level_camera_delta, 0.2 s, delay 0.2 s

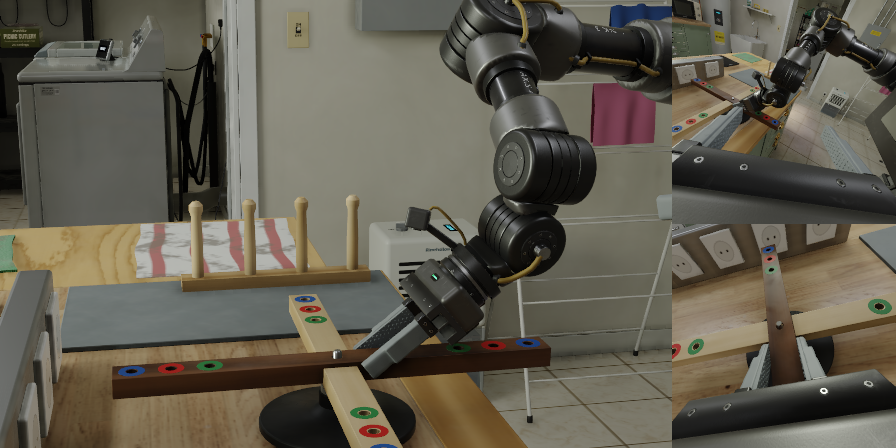R 38 402 1034, -77 62 -15, -19 0 98, 36. L 332 190 870, -52 24 82, 84 -4 54, 110. Camera 1389, 0 24 97, 100 0 0

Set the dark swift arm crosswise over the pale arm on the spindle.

R501505500500500500464 L500500500
